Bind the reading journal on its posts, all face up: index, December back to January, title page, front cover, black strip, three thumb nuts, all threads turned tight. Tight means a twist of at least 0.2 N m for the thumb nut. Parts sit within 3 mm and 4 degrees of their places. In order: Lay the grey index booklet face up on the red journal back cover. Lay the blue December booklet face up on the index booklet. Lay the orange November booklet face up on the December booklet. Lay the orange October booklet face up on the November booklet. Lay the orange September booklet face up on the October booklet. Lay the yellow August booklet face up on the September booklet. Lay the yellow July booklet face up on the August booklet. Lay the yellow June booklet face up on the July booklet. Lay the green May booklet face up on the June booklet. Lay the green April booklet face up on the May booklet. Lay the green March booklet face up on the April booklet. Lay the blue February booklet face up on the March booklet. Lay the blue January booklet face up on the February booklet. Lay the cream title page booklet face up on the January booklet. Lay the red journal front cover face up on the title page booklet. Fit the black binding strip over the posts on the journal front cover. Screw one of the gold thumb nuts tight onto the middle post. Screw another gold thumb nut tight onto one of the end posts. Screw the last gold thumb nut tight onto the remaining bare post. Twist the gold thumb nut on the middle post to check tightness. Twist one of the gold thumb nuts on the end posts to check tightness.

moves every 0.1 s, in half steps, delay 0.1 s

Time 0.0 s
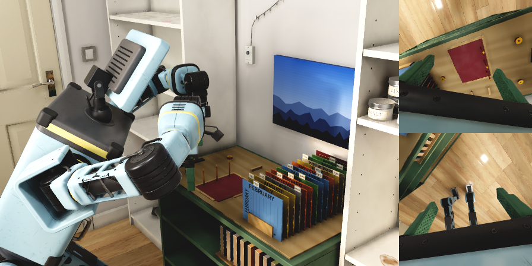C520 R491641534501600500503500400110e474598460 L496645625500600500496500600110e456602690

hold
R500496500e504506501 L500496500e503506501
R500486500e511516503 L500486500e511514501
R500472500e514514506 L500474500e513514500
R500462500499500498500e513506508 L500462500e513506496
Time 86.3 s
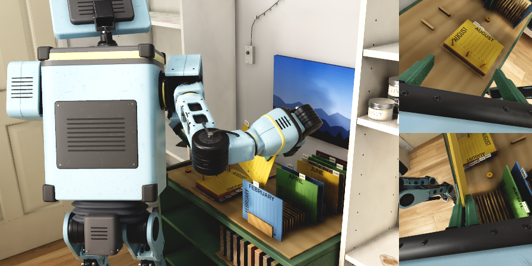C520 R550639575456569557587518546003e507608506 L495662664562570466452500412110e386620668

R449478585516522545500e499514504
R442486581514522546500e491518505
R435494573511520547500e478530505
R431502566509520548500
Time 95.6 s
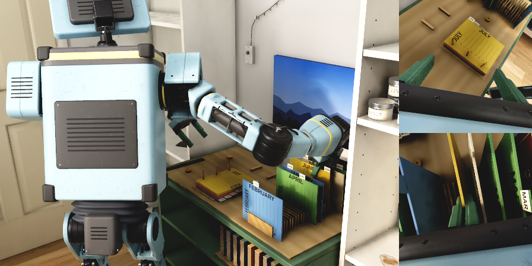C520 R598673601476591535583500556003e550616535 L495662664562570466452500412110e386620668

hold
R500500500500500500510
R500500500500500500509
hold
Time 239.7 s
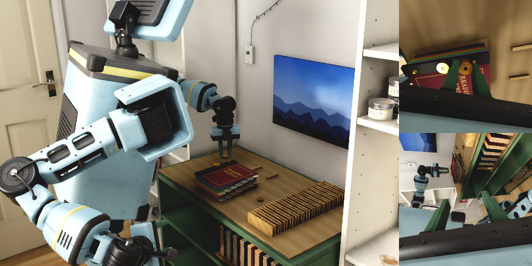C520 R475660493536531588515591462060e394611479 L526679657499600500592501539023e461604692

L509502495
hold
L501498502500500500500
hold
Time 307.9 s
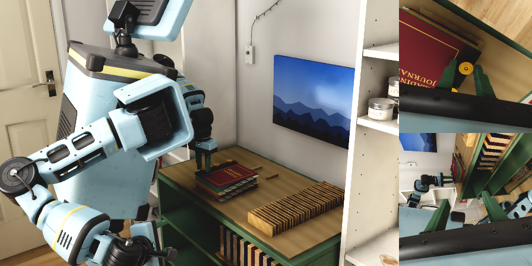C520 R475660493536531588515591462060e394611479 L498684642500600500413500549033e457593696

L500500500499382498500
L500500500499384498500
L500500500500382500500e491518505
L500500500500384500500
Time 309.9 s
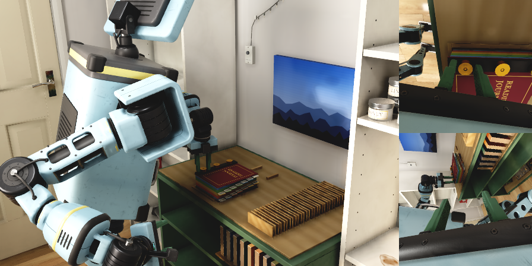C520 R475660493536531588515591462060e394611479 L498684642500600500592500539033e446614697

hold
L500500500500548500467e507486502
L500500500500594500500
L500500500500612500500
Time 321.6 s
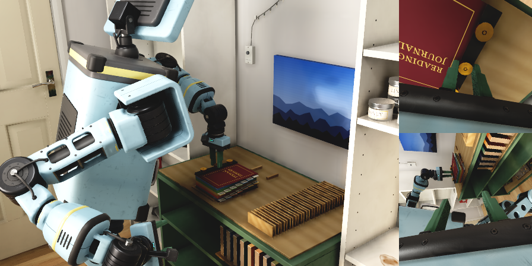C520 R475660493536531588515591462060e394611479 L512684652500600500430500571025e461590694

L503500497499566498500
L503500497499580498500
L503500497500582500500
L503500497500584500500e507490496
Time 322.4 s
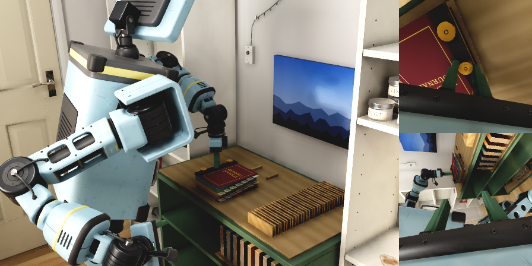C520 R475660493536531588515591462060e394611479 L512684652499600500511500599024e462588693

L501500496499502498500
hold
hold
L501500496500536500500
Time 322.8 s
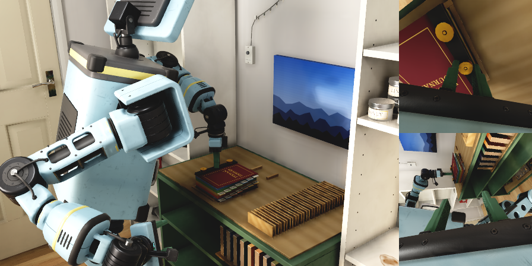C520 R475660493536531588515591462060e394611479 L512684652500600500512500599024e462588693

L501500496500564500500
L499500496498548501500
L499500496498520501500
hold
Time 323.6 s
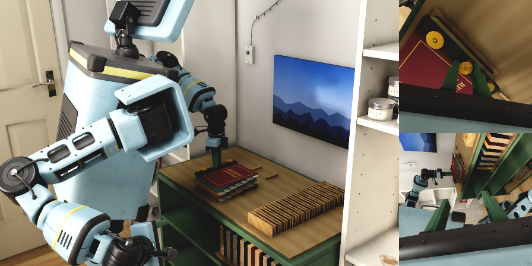C520 R475660493536531588515591462060e394611479 L512684651500600500541500591037e463588693

hold
L500496500
L500482500
L503470501500494500500e496478501
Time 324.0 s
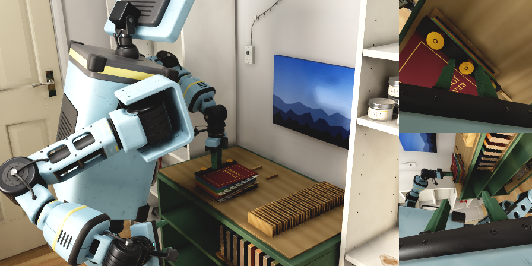C520 R475660493536531588515591462060e394611479 L512683651500600500542500591038e462587693

L513476508500460500500e500484500
L524492516500424500500e505498496
L529502520500406500500e507508496
L534498521500402500500e506506494
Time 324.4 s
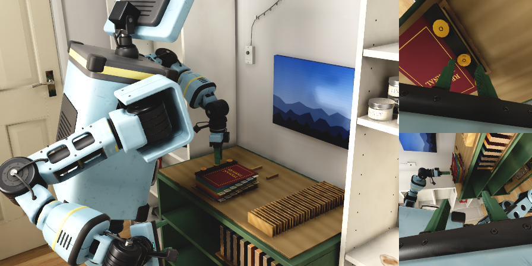C520 R475660493536531588515591462060e394611479 L517679654500600500495500600038e463586693

L529502520498404501500e508508493
L531500519500402500500
L531500519500402500500
L529502518500410500500
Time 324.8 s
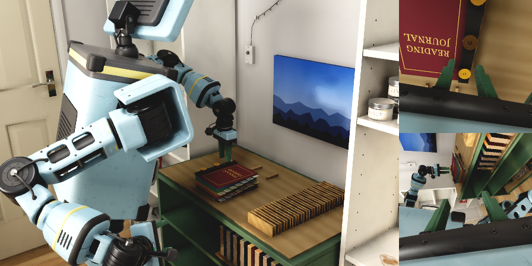C520 R475660493536531588515591462060e394611479 L522680658500600500436500577038e465587691

L516514512500446500500
L506526505
L500522500499498498500
L500512500500500500463
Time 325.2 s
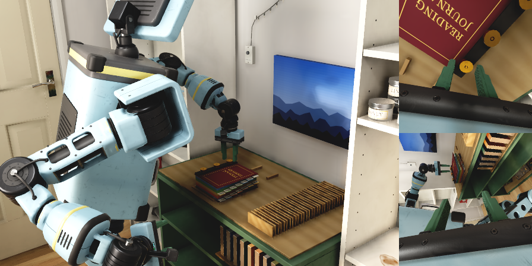C520 R475660493536531588515591462060e394611479 L526683660500600500414500552038e466591690

L500504500
hold
hold
L503500497499506498500
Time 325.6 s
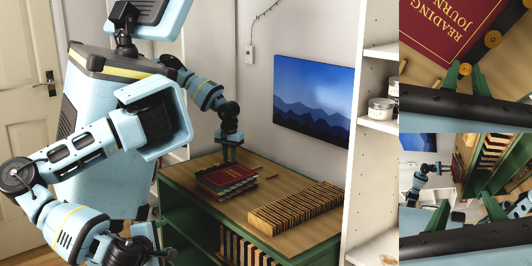C520 R475660493536531588515591462060e394611479 L525684660499600500414500552023e466591690

L503500497499534498500
L503500497499564498500e504496499
L503500497499580498500
L503500497500586500500
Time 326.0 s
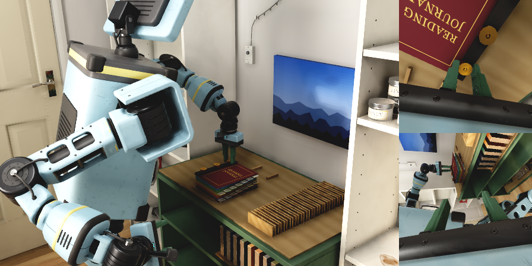C520 R475660493536531588515591462060e394611479 L525684660500600500433500574025e466590690

L503500497500586500500
L503500497499580498500
L503500495497550499500
hold
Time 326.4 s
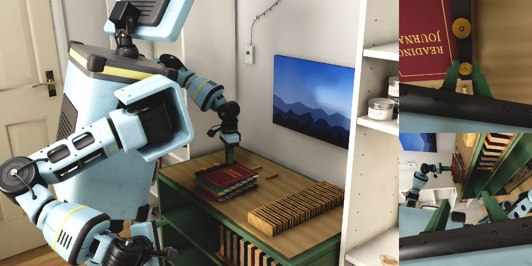C520 R475660493536531588515591462060e394611479 L525684661500600500483500599024e466591690

hold
L503500495500504500500
hold
L500500500500500500500
hold
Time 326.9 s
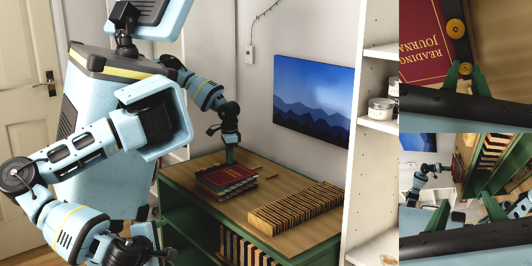C520 R475660493536531588515591462060e394611479 L525684661499600500486500599023e466591690

hold
hold
L500500500500500500515
hold
hold
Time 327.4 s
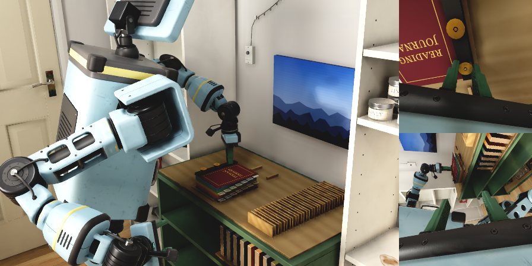C520 R475660493536531588515591462060e394611479 L525684661499600500486500599038e466591690

hold
L500498500
L501480497499502498500
L501458496499504498532
L487432504
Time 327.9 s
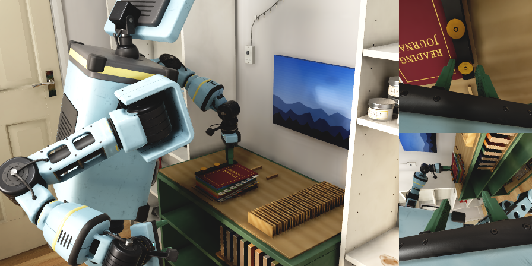C520 R475660493536531588515591462060e394611479 L526681660500600500487500599040e465589691

L469418516
L460426525
L454452527
L468478518
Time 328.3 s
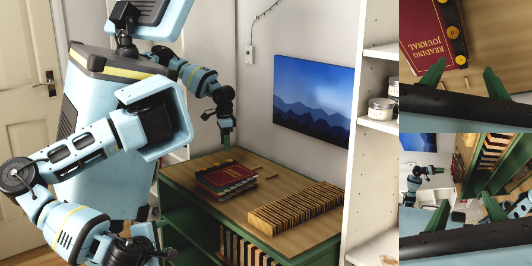C520 R475660493536531588515591462060e394611479 L519666664501600500487500599070e455580698

L488494508
hold
hold
hold
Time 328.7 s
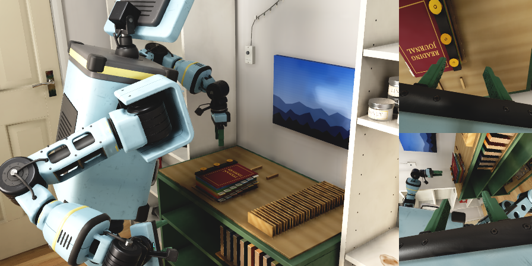C520 R475660493536531588515591462060e394611479 L516664666500600500487500599070e453580699

hold
hold
hold
hold
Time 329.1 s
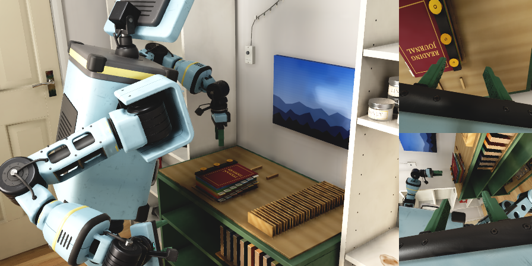C520 R475660493536531588515591462060e394611479 L516664666500600500487500599070e453580699

hold
hold
hold
hold
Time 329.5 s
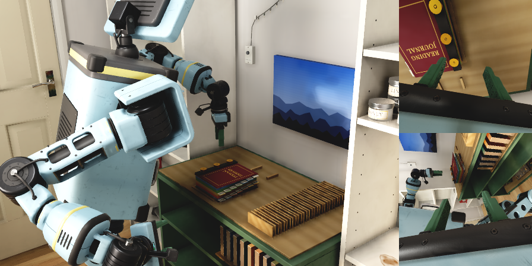C520 R475660493536531588515591462060e394611479 L516664666500600500487500599070e453580699

done
